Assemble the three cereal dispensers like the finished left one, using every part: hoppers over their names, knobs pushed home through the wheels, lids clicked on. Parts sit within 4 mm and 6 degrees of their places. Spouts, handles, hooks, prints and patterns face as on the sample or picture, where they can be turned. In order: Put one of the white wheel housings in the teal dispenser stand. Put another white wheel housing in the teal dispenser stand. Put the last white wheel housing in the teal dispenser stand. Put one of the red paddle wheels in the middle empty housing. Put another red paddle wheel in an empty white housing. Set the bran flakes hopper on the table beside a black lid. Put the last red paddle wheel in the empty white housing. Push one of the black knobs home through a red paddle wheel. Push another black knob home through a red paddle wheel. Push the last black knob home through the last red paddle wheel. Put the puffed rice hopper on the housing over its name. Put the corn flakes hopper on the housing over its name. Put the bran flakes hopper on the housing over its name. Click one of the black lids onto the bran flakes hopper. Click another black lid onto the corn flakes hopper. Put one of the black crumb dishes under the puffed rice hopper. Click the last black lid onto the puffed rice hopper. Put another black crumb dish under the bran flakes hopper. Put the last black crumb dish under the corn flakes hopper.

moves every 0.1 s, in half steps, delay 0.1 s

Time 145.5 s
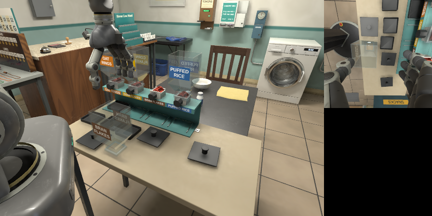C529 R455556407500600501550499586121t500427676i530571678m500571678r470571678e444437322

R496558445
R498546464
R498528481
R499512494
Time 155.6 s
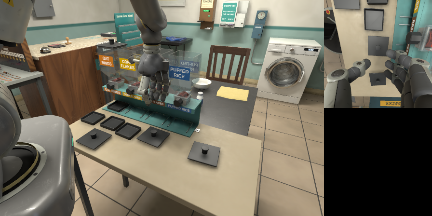C529 R492580413499600500550500586036t500469675i530529677m500529678r470529677e468449338

R500586500
R500586500
R499582498e529538538
R499564498e522532532
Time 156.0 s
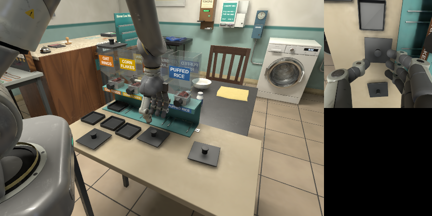C529 R492600413499600500551500586039t500467676i530530678m500530678r470530678e474456347

R500542500e511522521
R500518500e504510509
Re501502502
hold
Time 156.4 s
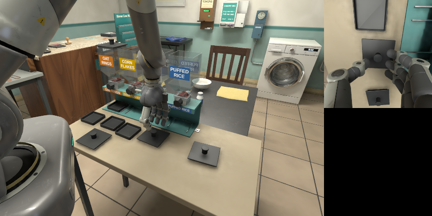C529 R492607413500600500551500586039t500467676i530530678m500530678r470530678e478462352

R500500500
R500506500
R500516500
R500528500
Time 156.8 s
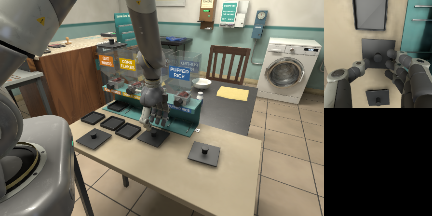C529 R492608413500600501551500586039t500467676i530530678m500530678r470530678e478462352

R500536500
R499538498
R499534498499500498500
R500524500
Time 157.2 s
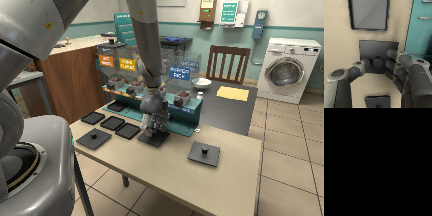C529 R492616412500600500551500586039t500467676i530530678m500530678r470530678e480466356

R500510500
hold
hold
R500500500t500506500i500493500m500493500r500494500
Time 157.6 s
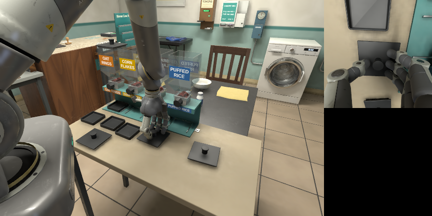C529 R492618412500600500551500586039t500467676i530530678m500530678r470530678e480468358

Rt500511500i500488500m500488500r500489500
Rt500511500i500487500m500488500r500489500
Rt500502500i500498500m500499500r500499500
Rt500510496i500495498m500496498r500497499
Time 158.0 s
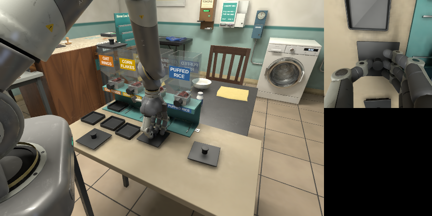C529 R492618413500600500551500586021t500476676i530520678m500520678r470521678e480468358

Rt500520491i500491496m500490496r500492497
Rt500527487i500486494m500485494r500486495
Rm500484494
Rt500522490i500492497m500478493r500491497
